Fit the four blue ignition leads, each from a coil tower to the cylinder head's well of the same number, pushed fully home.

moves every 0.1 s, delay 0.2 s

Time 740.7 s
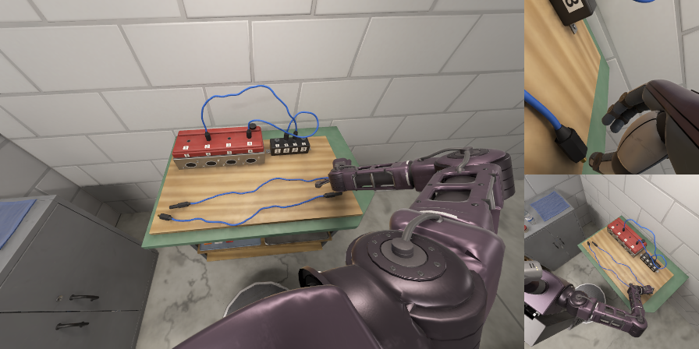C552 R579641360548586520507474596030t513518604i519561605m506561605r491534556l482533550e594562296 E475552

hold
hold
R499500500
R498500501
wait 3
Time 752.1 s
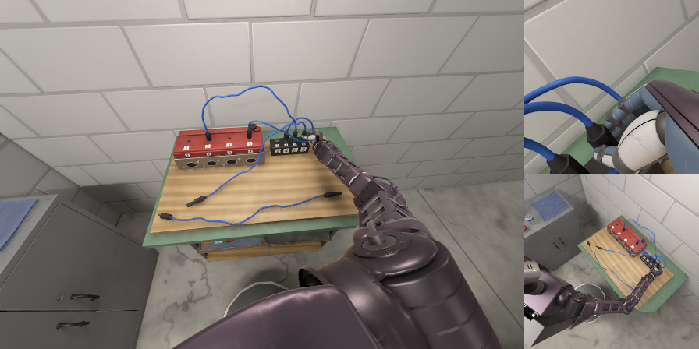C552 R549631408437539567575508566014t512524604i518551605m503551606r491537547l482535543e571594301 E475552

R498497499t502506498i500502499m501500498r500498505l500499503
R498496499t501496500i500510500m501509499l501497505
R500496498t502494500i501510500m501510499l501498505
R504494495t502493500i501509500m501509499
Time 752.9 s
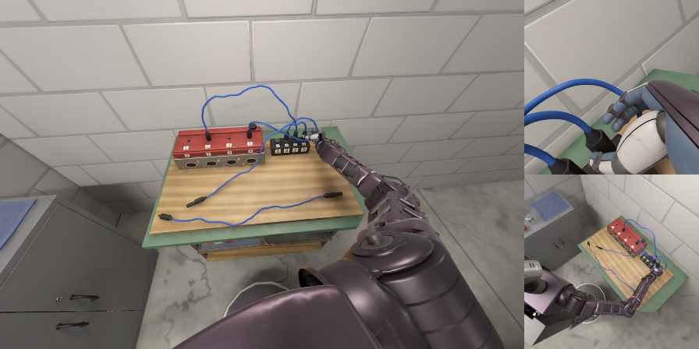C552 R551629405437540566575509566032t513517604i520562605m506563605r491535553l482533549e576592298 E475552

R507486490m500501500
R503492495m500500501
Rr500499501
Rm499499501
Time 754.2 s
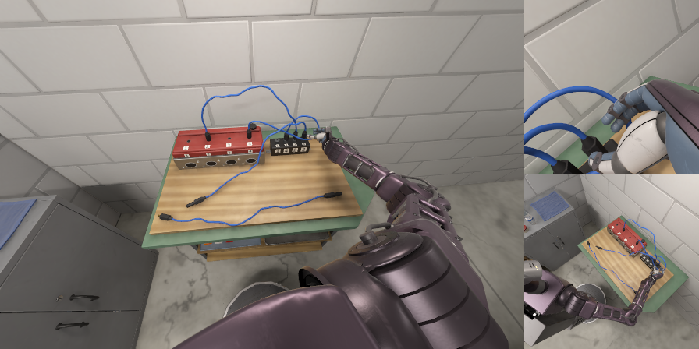C552 R553623398435541564573507568031t513518605i520561605m505561605r491534556l482533550e585587293 E475552

R465499461503486492500
R459501461503484492500
R456502464503484492500
R452504468503484492500
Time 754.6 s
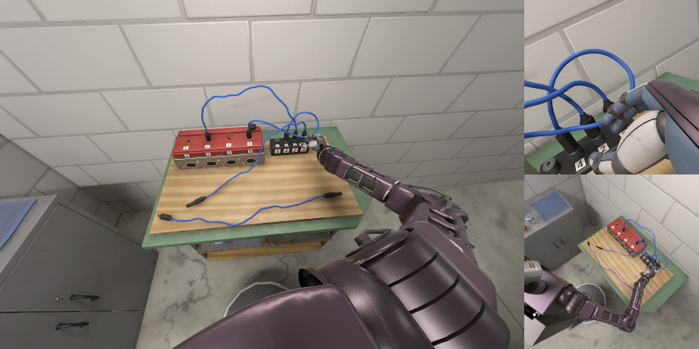C552 R541623384430545555561498580031t513518605i520561605m505561605r491534556l482533550e589587287 E475552

R449505472503484492500
R446506475504483492500e491507507
R445507476504483492500
R446506477503484491500
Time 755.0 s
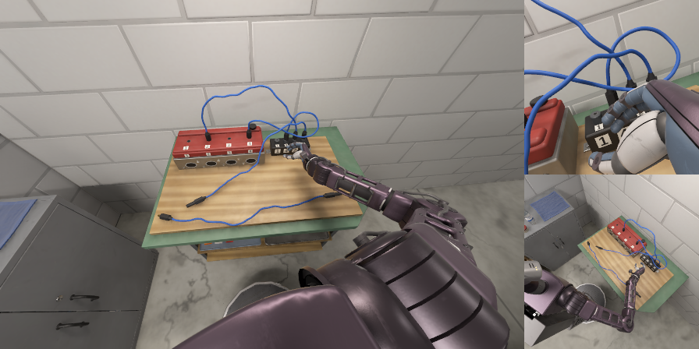C552 R519625370424552539538487591031t513518605i520561605m505560605r491534556l482533550e588590285 E475552

R445507476503484491500
R445506476503483491500
R446507476503483492500e480506518
R446506476503484492500e478504520
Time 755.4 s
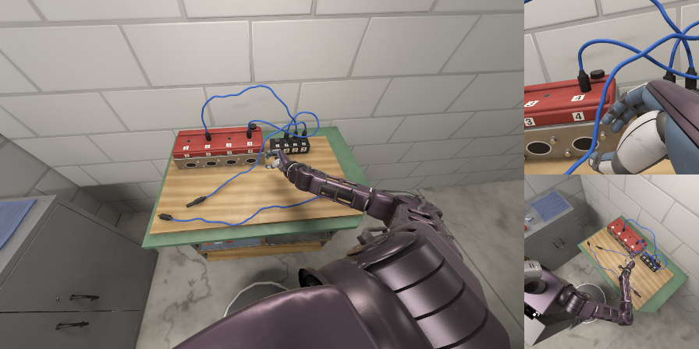C552 R500628362424559527519480596031t513518605i520561605m505560605r491534556l482533550e583593289 E475552

R446507476503484491500
R445506476503484491500
R446506476503484491500
R446506476503484492500
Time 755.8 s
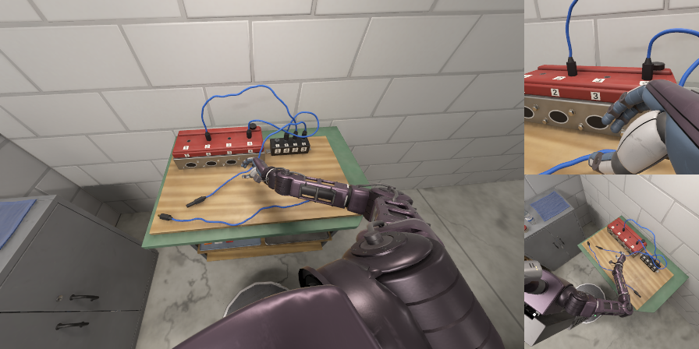C552 R479630352427567513494475597031t513518605i520561605m505560605r491534556l482533550e574595296 E475552

R446507476503484492500e463500521
R448510477503484491500
R451513479503485491500
R459516482503487492500
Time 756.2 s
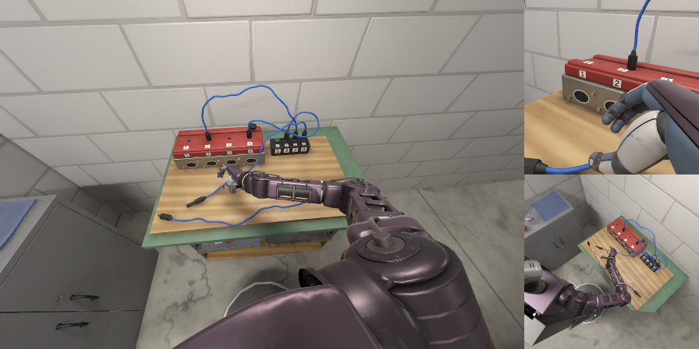C552 R455634341435576499468473591031t513518605i520561605m505560605r491534556l482533550e556597306 E475552

R468516485502489494500
R479514490501492496500
R488510494501494497500
R495506497
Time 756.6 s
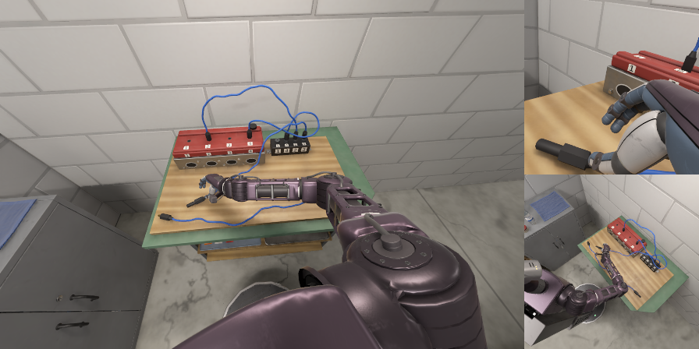C552 R442641335442581492452474584031t513518605i520561605m505560605r491534556l482533550e544598309 E475552

hold
hold
hold
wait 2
R500501499
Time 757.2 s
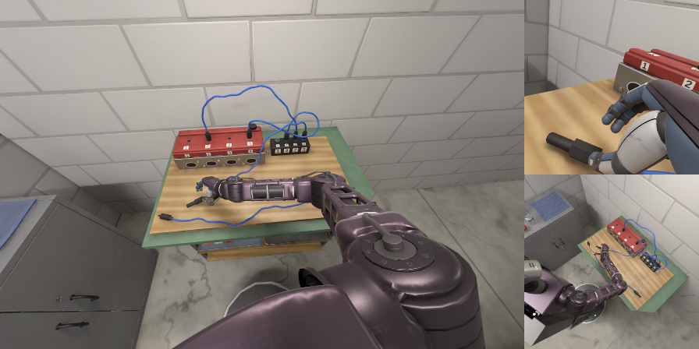C552 R441643334444582491449474582031t513518605i520561605m505560605r491534556l482533550e542598310 E475552

hold
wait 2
R497502498
R494505497
R491509497
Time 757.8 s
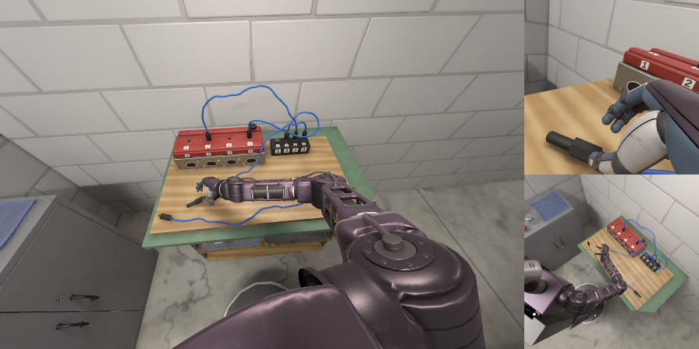C552 R441643334444582491449474582031t513518605i520561605m505560605r491534556l482533550e542598309 E475552

R491513497
R494515497
R497514498
R499510499
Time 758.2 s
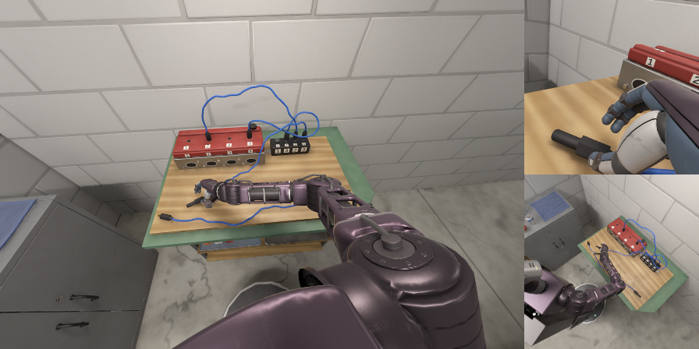C552 R438646334444582491449474582031t513518605i520561605m505560605r491534556l482533550e539600308 E475552

R500507499t500505500i500495500m500495500
R500504499
R499504499500500500500t499504500i500495500m500495500
Rt498504500i500495500m500494500
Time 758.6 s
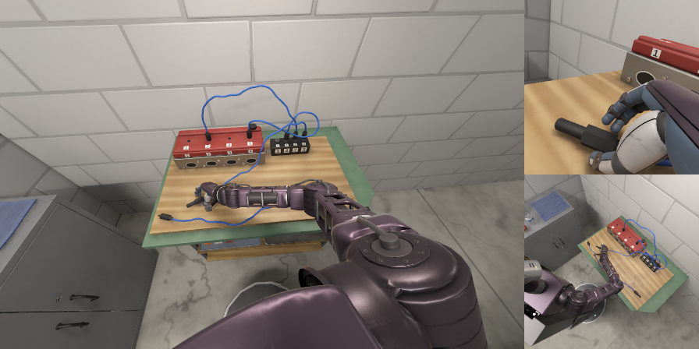C552 R438650333444582491449474582029t513519604i520560605m505560605r491534556l482533550e538603306 E475552

Rt498504500i500495500m500499500
R499502500t498498500i500495500
Rt498501500i500499500m500497499
Rt499509497i499495498m500493497r500500499
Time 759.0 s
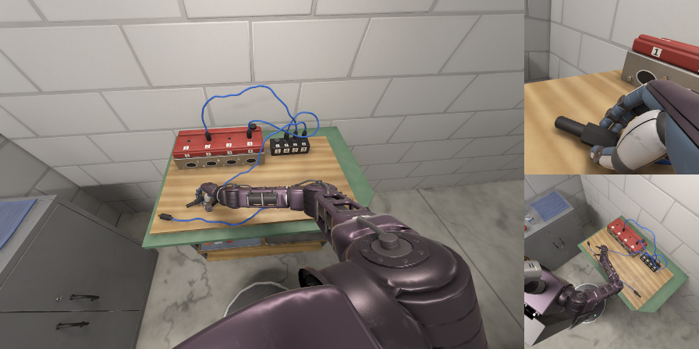C552 R437651333443582490449474582019t515523605i520554606m505555606r491534556l482533550e538603306 E475552

Rt500517495i499492497m499489496r500500497l501500498
Rt500523492i498489496m499488495
Rt500521492
Rr500500498l501500498
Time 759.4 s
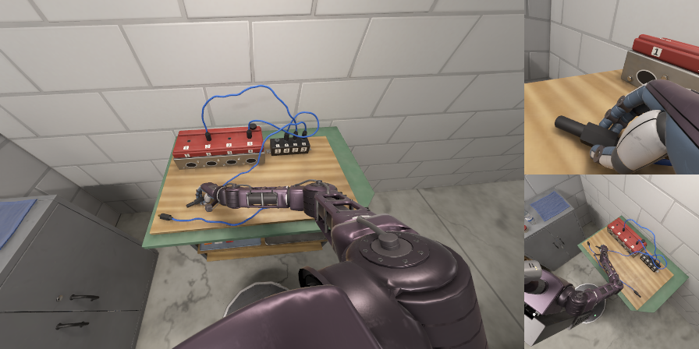C552 R437651333443582490449474582017t515524604i520553605m505554605r491534555l482533549e538603306 E475552

R500500500r500500498
R500497500501500499500t500520493i499489496r500500498l500500498
R500492501502500497500e501491508
R500485501504499495500t499517495i499490497m500491497r500500498l500500498
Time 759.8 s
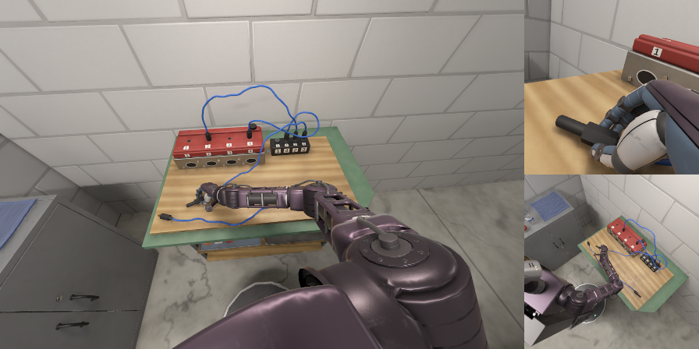C552 R437651333443582490449474582015t515525604i519553605m505554605r491533552l483533547e538603306 E475552

R500479504506499493500t499514496i499492498m500492498r500500498
R501474507508498490500m500492497r500501498l500501498
R503471511510498487500t500516495i499492497r500501498
R504470512511497485500t500515495i499493497
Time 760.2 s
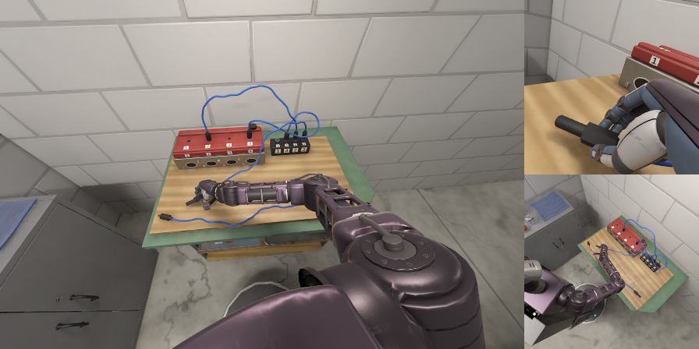C552 R438646334448585494447473580016t514525604i519552605m505554606r492533550l482533545e538599310 E475552

R504469514512497484500r500501499l500501499e492466521
R503469514513497484500t500516495i499492498r500501499e491466519
R504469516513497484500
R504470516512497484500t500514496i499492498r500501499l500501500
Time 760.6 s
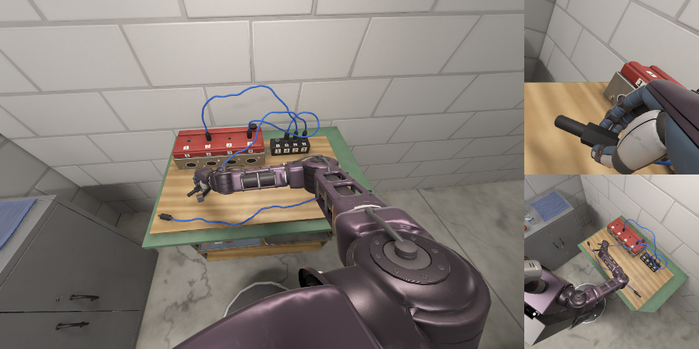C552 R440635340465594506439473574016t514525604i519552605m505553606r492534548l482534543e536587318 E475552

R506472519512498484500
R506475522513498484500r500501499
R507477525513497484500
R508478528513497484500
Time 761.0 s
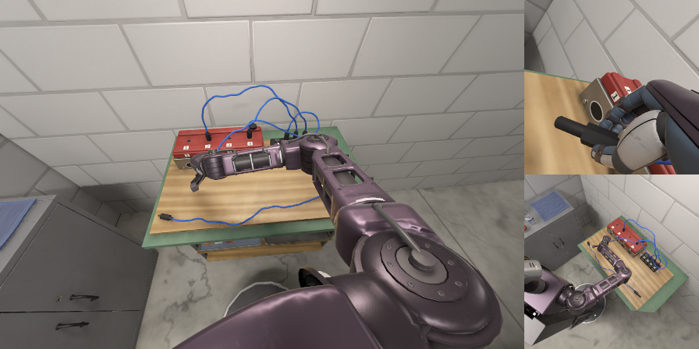C552 R443622349488596524430475567016t514524604i519552606m505553606r492536547l481535543e532572324 E475552

R510479529513497484500e492473506
R510479530513498484500e491474505
R510480530512498484500e492479503
R510483530512497484500e491484502
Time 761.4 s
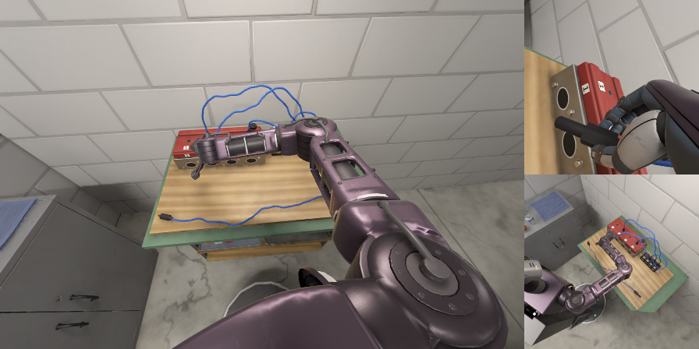C552 R447615359505592539423479560016t514524604i519552606m505553606r492536547l481535543e529565326 E475552

R510487532513497484500t501516495
R511491533513497484500t501515495
R511495534513497484500t501516495
R512499535513497484500
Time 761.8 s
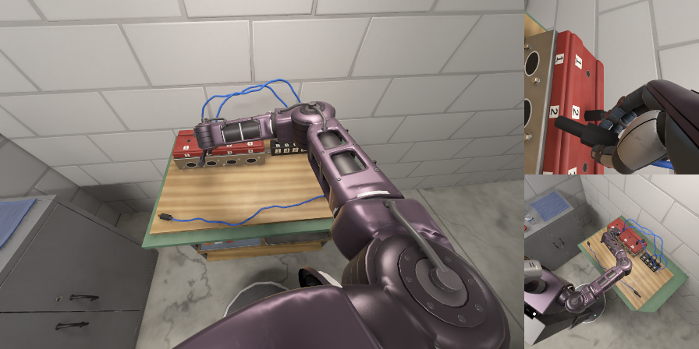C552 R452608373523581554417487554016t514524604i519552606m505553606r492536547l481535543e526557327 E475552

R512502534512498485500t500518494i499491497m500491496
R511503532511498487500t501520493i499490496m500490496
R510505526509498489500t501521492i499489496m499489495
R507507520507498492500
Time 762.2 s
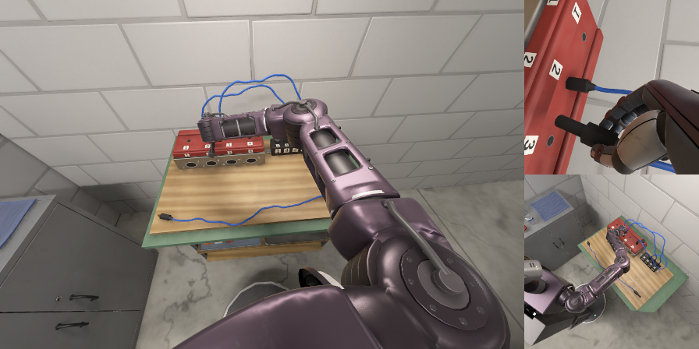C552 R457607388537564568413497550016t515525604i519552606m505553606r492536547l481535543e522557326 E475552

R505507513505499495500t500517494i499491497m499491496
R503506507503499497500t500514496i499492498m500492497
R501503502i499492497
R500501500
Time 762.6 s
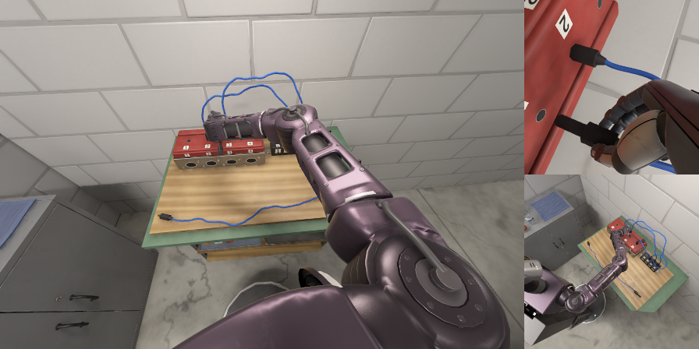C552 R460609397542552574412503548015t515525604i520552605m505553606r492536547l481535543e518560325 E475552

hold
hold
hold
hold
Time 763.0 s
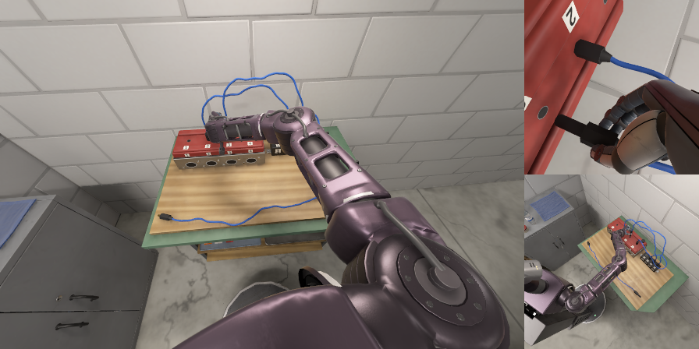C552 R461610398542551575412503547016t515524604i520552605m505553606r492536547l481535543e518561325 E475552

hold
R500499498
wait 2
R499499498
R499503498502500499500
R499507498
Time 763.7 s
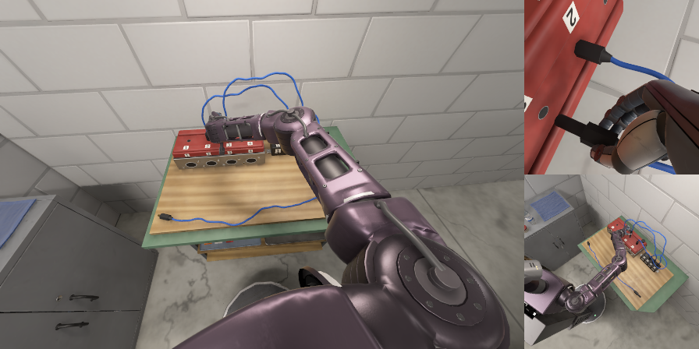C552 R461610398542551575412503547016t515524604i520552605m505553606r492536547l481535543e518561325 E475552

R499509498
R499508499501500500500
R499508498
R499507498
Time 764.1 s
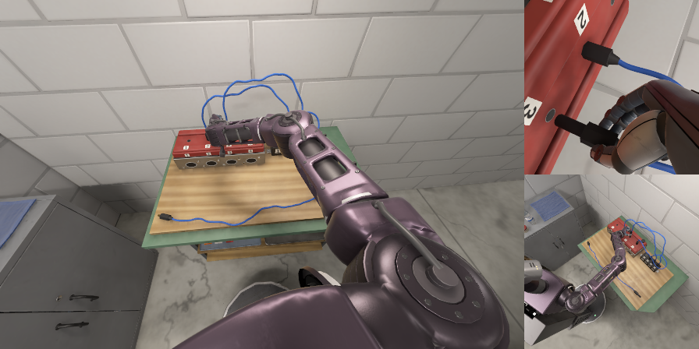C552 R461613398543549576412503547016t515524604i520552605m505553606r492536547l481535543e517562324 E475552

R499506498e497500498
R499505499
hold
hold
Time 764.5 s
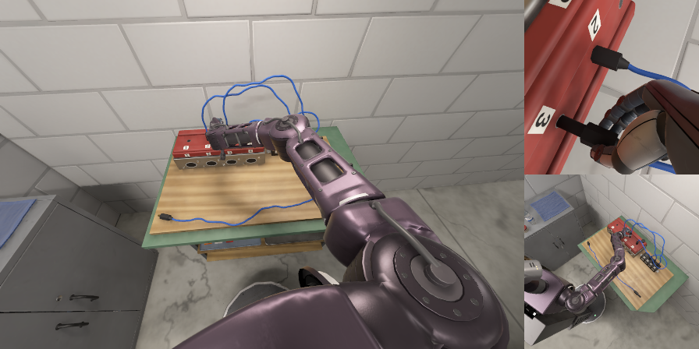C552 R460616398542549576412503547016t515524604i520552605m505553606r492536547l481535543e516565324 E475552

hold
R500500498t500518494
R500501499t501523491i498489496m500489495
R500503499t501524491
R500504499i498487496m499488495
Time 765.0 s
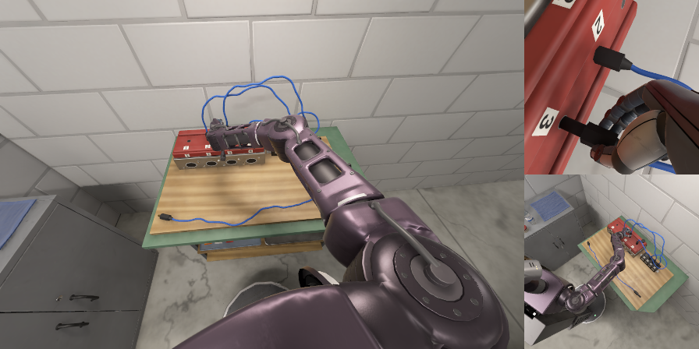C552 R461617398543549576412503547016t515524604i520552605m505553606r492536547l481535543e515565324 E475552

R500505498t501524491
R500506499
R500508499t502526489i498487495m500487494
R500510500t503529487i498485494m500485493
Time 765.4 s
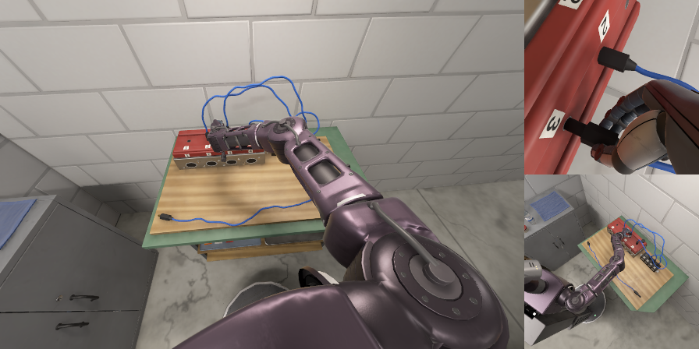C552 R461619398543549576412503547015t514525604i519552605m505553606r492536547l481535543e515566323 E475552

R501511500t504532485i498483493m499484492
R501510501t504533484m498483492
R501513500
R501515501
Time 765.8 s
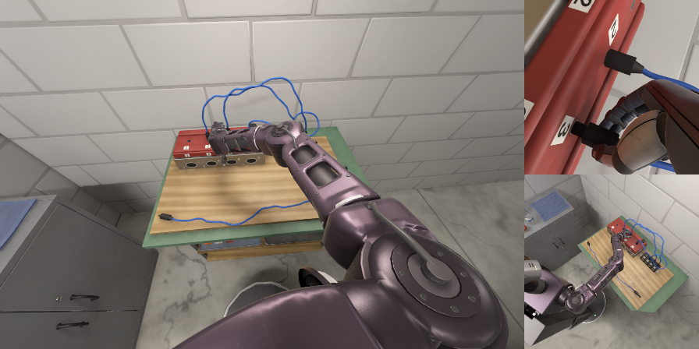C552 R461621399542548577412502547014t513525604i519552605m505553606r492536547l481535543e514568323 E475552

R501517501
R502518501t506533484m504483491
R502518502
R501512502
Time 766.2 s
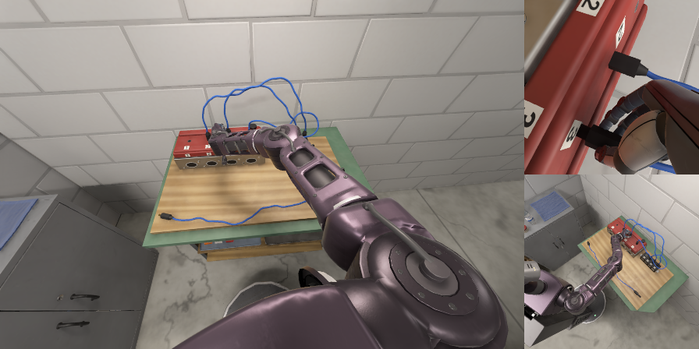C552 R460623400542548577412502547014t510525604i519551605m500553605r492536547l481535543e512570323 E475552

R502511501
hold
hold
R502508501t506530486i498486494m495486493
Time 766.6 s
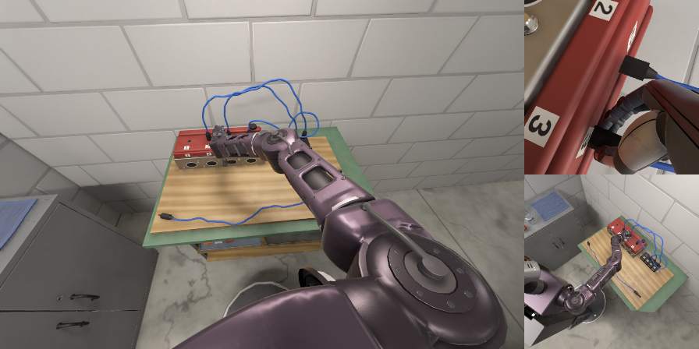C552 R460625400542548577412502547014t511525604i520551605m509552605r492536547l481535543e511572322 E475552

R501506501t504523491i498490496m496489495
R501502500t501508498i500496499m499496499
R500498499t500499500i500501500m503501500
R500497499t500497500i501503500m503503500
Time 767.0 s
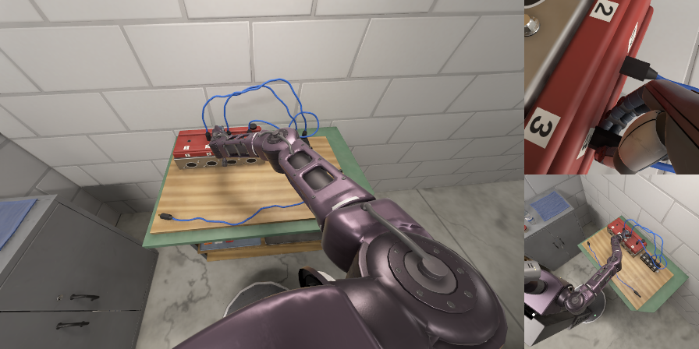C552 R460625399542548577412502547015t510524604i519551605m506552605r492536547l481535543e512571322 E475552

R500497499t500496500i500505500m502505500
R499496498t501493500i500509500m500509500r500499503l501498502
R498496496t502495500i500507500m499506500l500499502
R496494491t502498500m497503500r500498506l500499504
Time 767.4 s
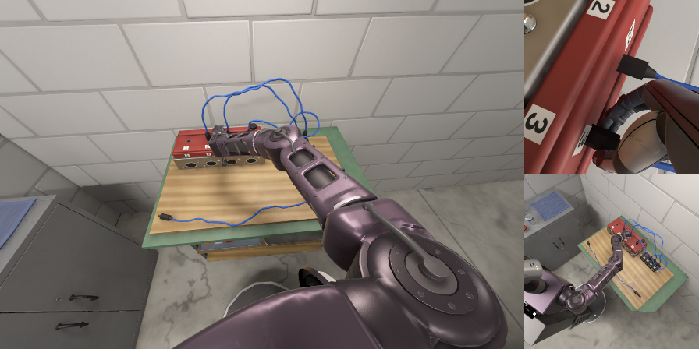C552 R460624398543549576412503547023t511521604i520555605m509556605r492536547l481535543e513570321 E475552

R494492488r500499503l500499503
R492487485m497500500l501498503
R491485484r500500502l501499503
R493485486
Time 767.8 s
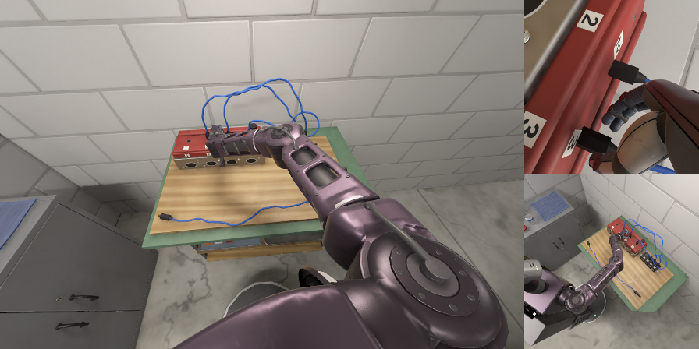C552 R458621394542549576412503547031t512517604i520561605m506561605r492534552l482533547e514568323 E475552

R495487490e499489503
R497492494r500500502l500500501e498492502
Re500497500
R499499498
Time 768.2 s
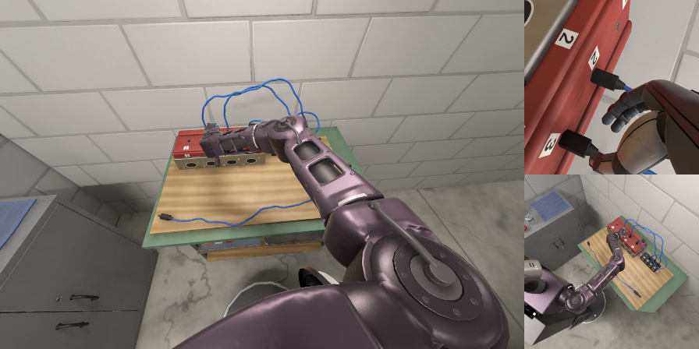C552 R456616391543549576412503547031t513518604i520561605m505561605r492534554l482533549e515564324 E475552

hold
hold
R499499497500501501500
R499499495500502503500
R498499492499504507500
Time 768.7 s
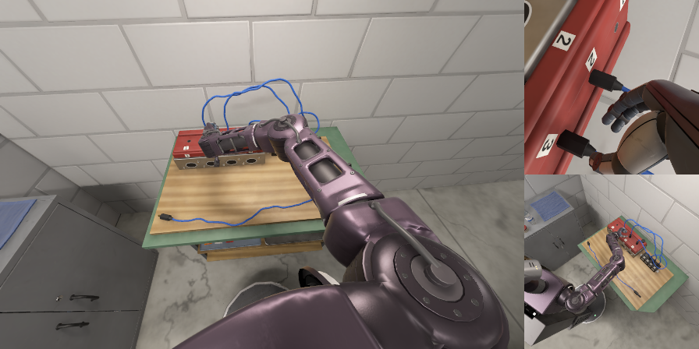C552 R456616390543549576412503547031t513518604i520561605m505561605r492534555l482532550e515564324 E475552

R497499489499506510500
R496499486499508513500
R496499483499509515500
R496498482498510516500
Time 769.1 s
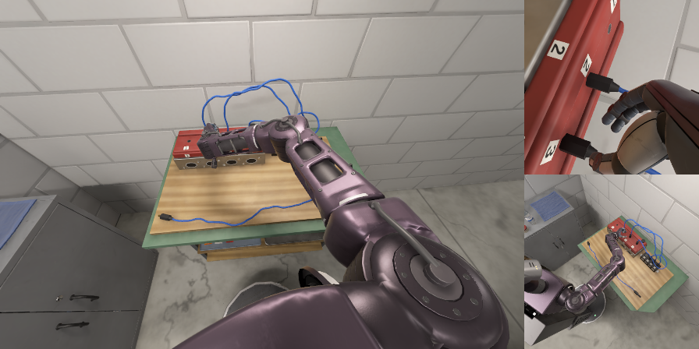C552 R456616388542553574415496552031t513518604i520561605m505561605r492534555l482532550e515565324 E475552

R496498481498511517500
R496499481498511516500
R496499481499510516500
R495498481499510517500e500505499
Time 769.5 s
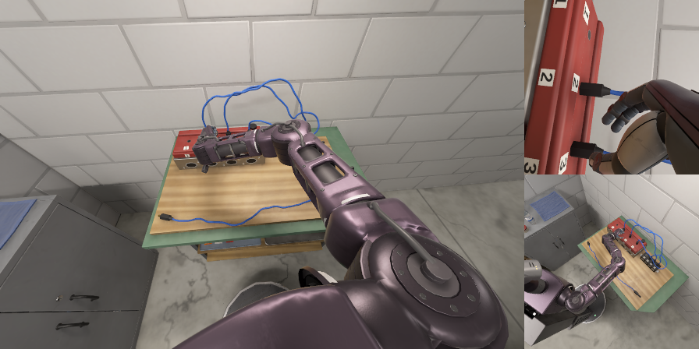C552 R454616381539564567425480563031t513518604i520561605m505561605r492534555l482532550e517568323 E475552

R496499482498510517500
R495501483498510517500e497502499
R494504483498511517500e488485501
R493506485498511517500e481471502
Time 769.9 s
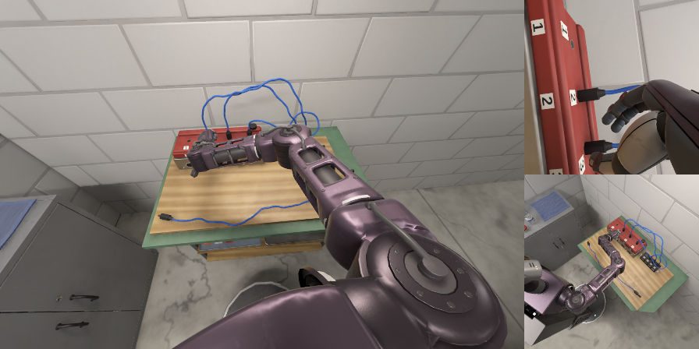C552 R452616374532574560441466573031t513518604i520561605m505561605r492534555l482532550e517570323 E475552

R494507488498511516500e479472500
R494510490498511517500e481483497
R494511491499511517500e482492495
R493512490498511517500e482496494
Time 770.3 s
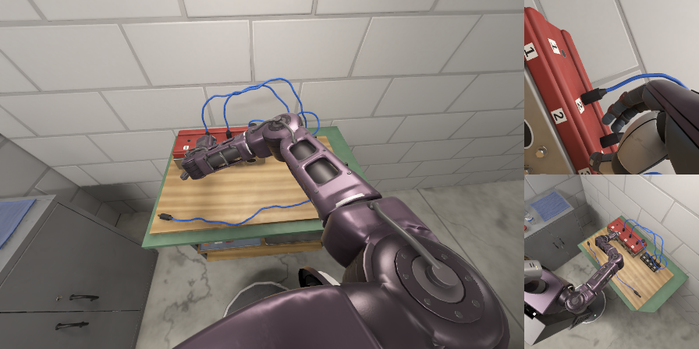C552 R450619369522582554462457582031t513518604i520561605m505561605r492534555l482532550e511562323 E475552

R492512490498510517500e484499494
R492513489498510517500e486503494
R493513490498510517500e486505494
R493513490498511517500e489507494
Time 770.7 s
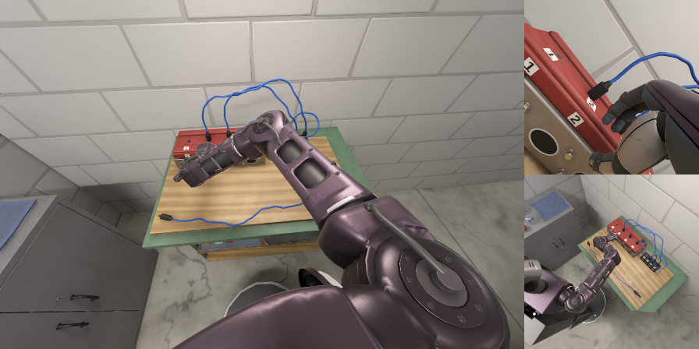C552 R447624365509587549485453587031t513518604i520561605m505561605r492534555l482532550e504561321 E475552

R493513490498511517500e488507493
R492514489498510517500e489509493
R492514490499510517500e492511493
R493515490499510517500e493514493
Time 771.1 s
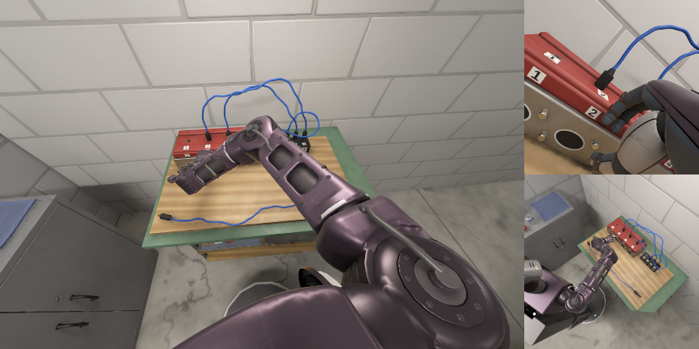C552 R444630362496589546509454589031t513518604i520561605m505561605r492534555l482532550e500563318 E475552

R494513491498510517500e495513494
R494514490498510517500e495514493
R495514491498510516500
R495513492499509514500
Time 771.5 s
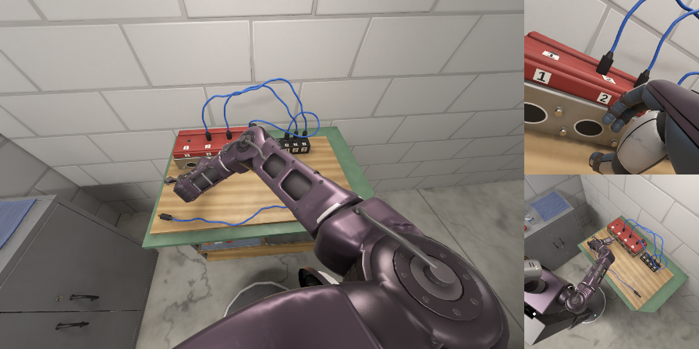C552 R440635358481587545531461587031t513518604i520561605m505561605r492534555l482532550e497568316 E475552

R496510494499507511500
R497507495499505508500
R498504496500503506500
hold
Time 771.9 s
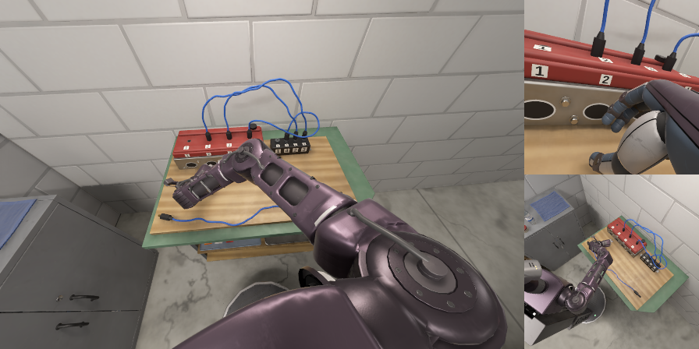C552 R438641355470583547549471583031t513518604i520561605m505561605r492534555l482532550e495574313 E475552

hold
hold
B498499504
B493496516
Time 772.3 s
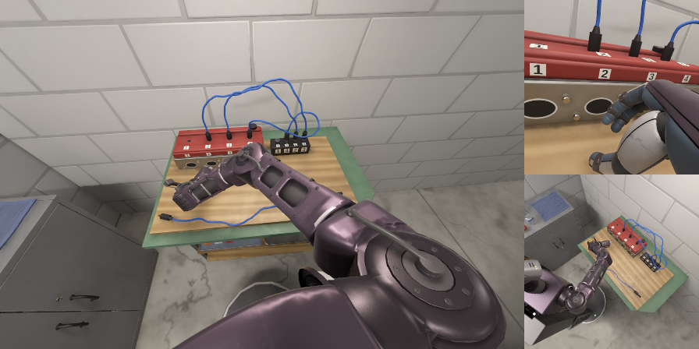C552 R438642355467582547552474581031t513518604i520561605m505561605r492534555l482532550e495575312 E475552

B486492533
B479488550
B474485562
R500499498 B471483568
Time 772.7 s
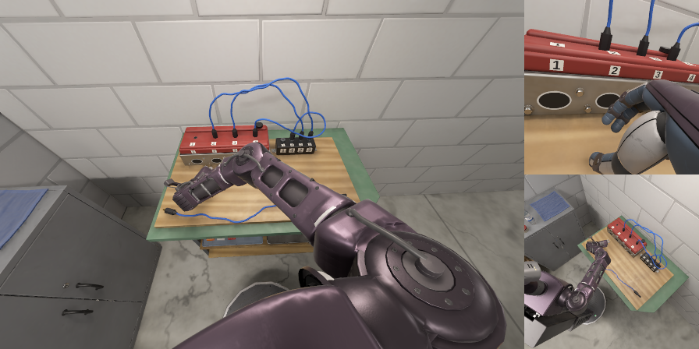C552 R438642354467582547552474581031t513518604i520561605m505561605r492534555l482532550e497575313 E475552

B472483568
B474484564
B478487553
B483491539
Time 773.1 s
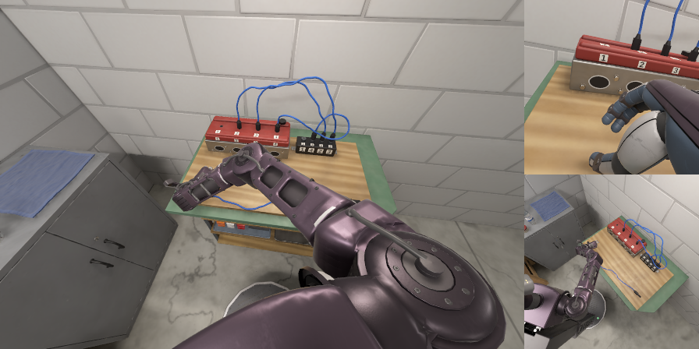C552 R437642355467582547552474581031t513518604i520561605m505561605r492534555l482532550e496575314 E475552

B491495522
hold
hold
hold
